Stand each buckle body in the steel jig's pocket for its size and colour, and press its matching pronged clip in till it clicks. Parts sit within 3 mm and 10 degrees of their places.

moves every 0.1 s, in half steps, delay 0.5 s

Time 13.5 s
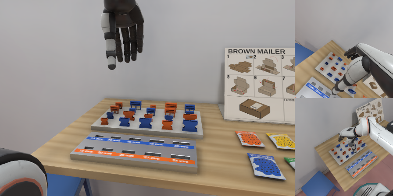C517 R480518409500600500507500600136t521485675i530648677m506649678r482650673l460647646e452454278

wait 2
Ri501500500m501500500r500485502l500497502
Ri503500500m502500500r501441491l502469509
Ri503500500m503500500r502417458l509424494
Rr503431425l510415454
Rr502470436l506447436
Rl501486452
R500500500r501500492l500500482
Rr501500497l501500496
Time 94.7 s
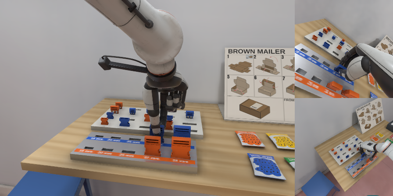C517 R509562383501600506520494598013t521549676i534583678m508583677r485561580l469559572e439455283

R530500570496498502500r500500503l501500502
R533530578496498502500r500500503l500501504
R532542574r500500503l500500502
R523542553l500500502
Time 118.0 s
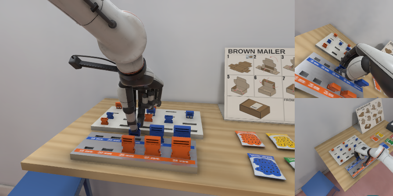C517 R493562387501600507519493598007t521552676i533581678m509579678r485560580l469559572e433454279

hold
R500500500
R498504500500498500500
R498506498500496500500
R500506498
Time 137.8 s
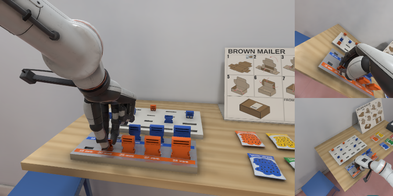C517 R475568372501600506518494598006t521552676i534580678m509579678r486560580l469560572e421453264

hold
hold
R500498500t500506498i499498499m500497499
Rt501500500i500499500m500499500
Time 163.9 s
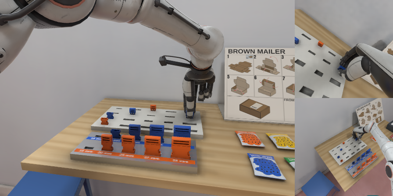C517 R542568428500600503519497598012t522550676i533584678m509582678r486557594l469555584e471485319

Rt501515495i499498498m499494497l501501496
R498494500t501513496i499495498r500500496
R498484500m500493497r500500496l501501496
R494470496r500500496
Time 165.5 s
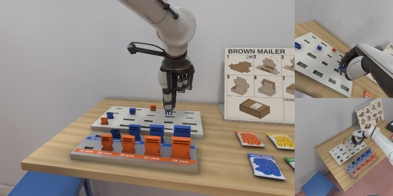C517 R515556413501600505519495598006t522552676i534581678m509579678r486559581l469559573e449462299

R421498453
R440506464
R463514478
R481516489
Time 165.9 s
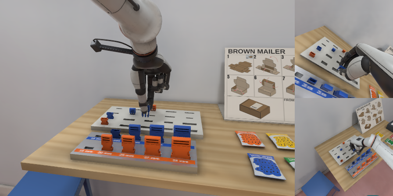C517 R495554402502600506519494598006t522552676i534581678m509579678r486560580l469559572e435455285

R492514498
R498508500
hold
R500500498500500502500
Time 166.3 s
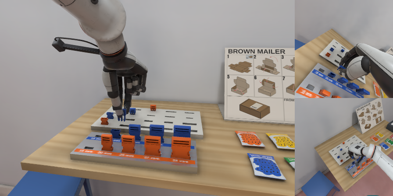C517 R480554393502600506519494598006t522552676i534581678m509579678r486560580l469559572e428453274

R500500498
hold
hold
hold
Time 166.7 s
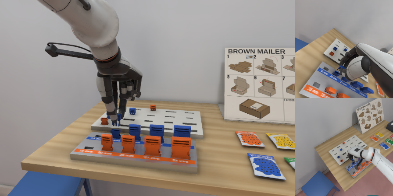C517 R478557392501600505518495598006t522552676i534581678m509579678r486560580l469559572e428453275

hold
hold
hold
R502500500
hold
R500500498
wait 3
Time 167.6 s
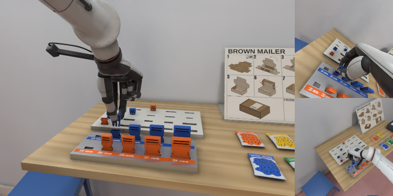C517 R478557392500600505519495598006t522552676i534581678m509579678r486560580l469559572e428453275

R500500494
R499500490500498500500
R497500488
R499500488
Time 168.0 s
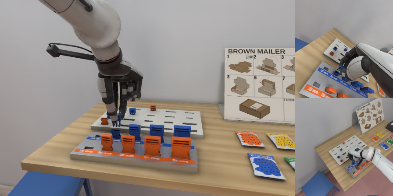C517 R478557392500600505519495598006t522552676i534581678m509579678r486560580l469559572e428453275

R498502492500498500500
R498506494
R500510496
R500510498
R500508500
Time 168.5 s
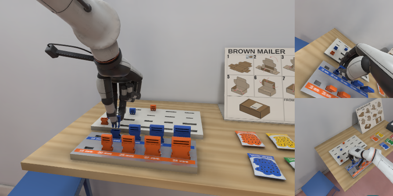C517 R478557390500600505518495598006t522552676i534581678m509579678r486560580l469559572e427453274

R500508500
hold
R500500498
hold
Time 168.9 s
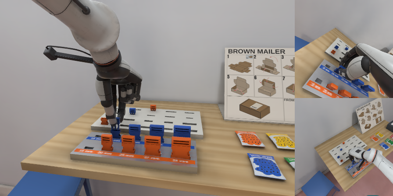C517 R478559389500600505517495598006t522552676i534581678m509579678r486560580l469559572e428453274

hold
R500506500t500514495i499492497m499493497l500500501
R500512498t502524492i498488496m499488495r500501501
R500514498t502529489i497486495m499486494r500501500
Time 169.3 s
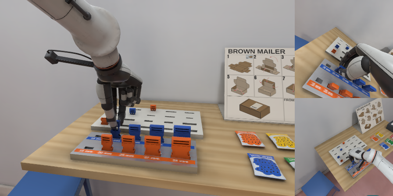C517 R478561389500600504517496598006t522552676i534581678m509579678r486560580l469559572e428453275

R500510498l501500500
R498514498m499485493
R498516498i497486494
R498520498r499500499
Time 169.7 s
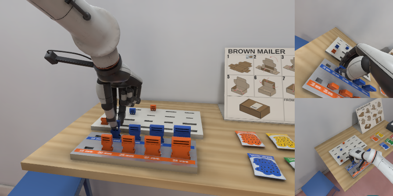C517 R478562389500600504517496598006t522552676i534580677m509579678r486560580l469559572e428453275

R498526498
Rt503529488i498487495
R498524496498500500500
hold
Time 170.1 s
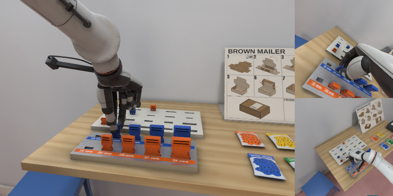C517 R478564389500600505517495598005t522553676i533580678m510579678r486561580l469559573e429453276

hold
R498514496t502522492i498490497m498489495
R498506496t501508498i499497499m499496499
R498504498t500499500i500501500m501500500l500500501
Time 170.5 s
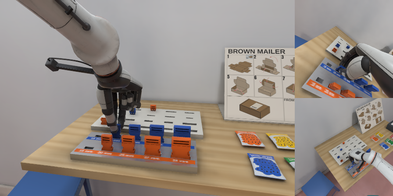C517 R478564389501600506517494598004t522553676i533580677m510579678r485561580l469559573e429453276

R498502498t500499500m501501500l500500501
R498500498t500499500i500502500m500502500l501500500
R500496498t500499500i500502500m500502500l501500500
R500486500t500495500i500506500m500507500r500499502l501499501
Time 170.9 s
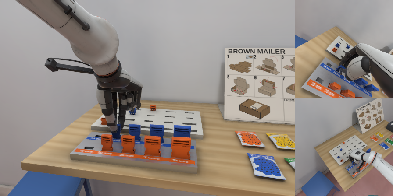C517 R478564389501600505517495598005t522553676i534580677m509579678r485561580l469559573e429453276

R500470502t500493500i500507500m499508499r500498506l500499502
R496454506t500495500i500504500r500498505l501496505
R491448515m499502500r500498509l501498507
R482462535
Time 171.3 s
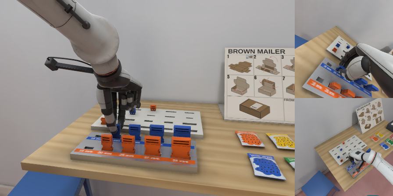C517 R478564389501600505517495598010t522550676i534582677m510581678r485561580l469559573e429453276

R471482556i500500501r500499507l501500503
R462504572498502500500r500500503l501500502
R459520578r500500502l501500502
R459530574500502500500l501500503
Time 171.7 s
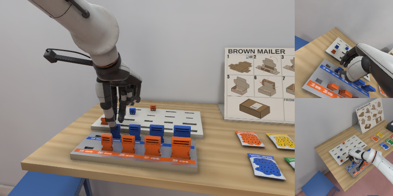C517 R477557390501600505517495598023t522544676i534588677m509589677r485558585l469556577e427453273

R466532562
R475530543
R487526521
R496516508
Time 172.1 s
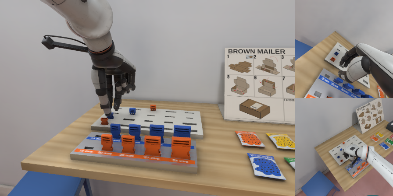C517 R471554403501600503518497598023t522544676i534588678m509589678r486557593l469556582e430454282

R500508500
R500504498
hold
hold
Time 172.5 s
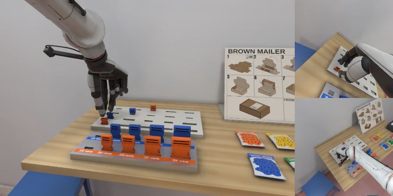C517 R465561415501600502519498598023t522544676i534588678m509589678r486557594l470556584e432456292

hold
R498508498
R498516498
R498522498
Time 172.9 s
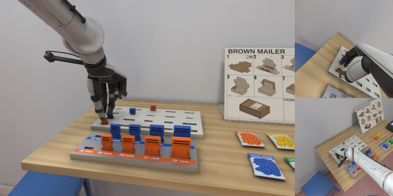C517 R465563416501600503519497598023t522544676i534588678m509589678r486557594l470556584e432456292

R500522498t500501500i500496499m500497500
R500516498t500504500i500494499m500495500
R500508498i500494500m500495500
R500502498t500503500i500496500m500495500
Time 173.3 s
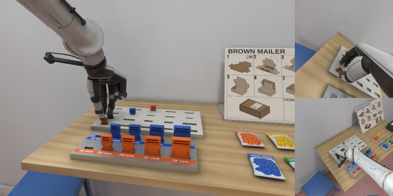C517 R464565416501600503519497598023t522544676i534588678m509589678r486557594l470556584e433456293

Rt499503500i500496500m500495500
Rt499503500i500495500m500495500
Rt500503500m500495500
Rt500499500m500498500
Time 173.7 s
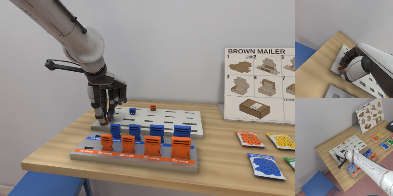C517 R464569416501600503519497598015t522547676i534583678m509584678r486557594l470556584e433457295

Rt501504499i499499499m500499499
R500500498t501510497i499497498m499497498r500500496l500500497
Rt501514496i499496498m499495497l501500496
R500496498t501512496i499495498r500500496l501501496
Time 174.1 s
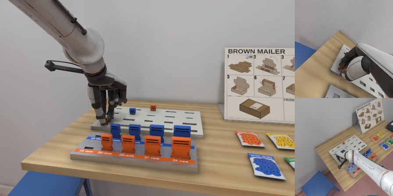C517 R464569416501600503519497598008t521549677i534578678m509579678r486557594l470556584e433457295

R500486498t501511497i499494498r500500496l501501496
R500474496r500501496
R499462486r500501496l500501497
R498456470r500501496l500501497
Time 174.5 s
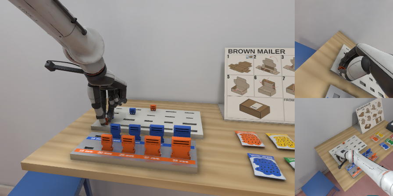C517 R464569415501600503519497598006t521551676i534578678m509578678r486557591l470556582e433457295

R498462442
R497474418r500501496l500501497
R494488405
R494500403498502502500
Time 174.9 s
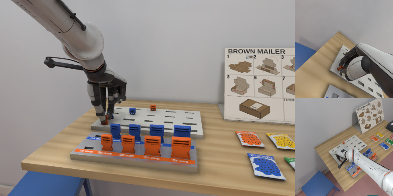C517 R464565414501600504519496598006t521551676i534578678m508578678r486558586l470557577e432456292

R494508403r499502498l500501499
R496510410498500500500
R497514424
R498516442
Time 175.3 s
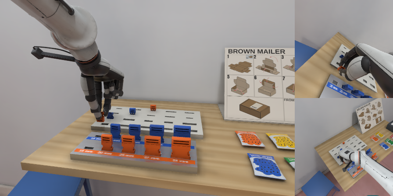C517 R463559399501600505519495598006t521551676i534578678m508578678r486558581l469559574e427453276

R498518466
R501518482
R502514492
R500508498
